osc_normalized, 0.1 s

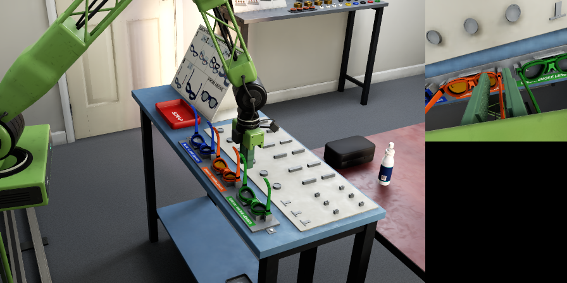R 760 -102 925, 1 0 -100, 19 -98 0, 23. Base. Camera 355 -1293 1705, 21 85 -49, 97 -24 1

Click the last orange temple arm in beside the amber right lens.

[0.013, 0.004, 0.116, 0.000, 0.000, 0.000, -0.13, 0.000, 0.000, 0.000]
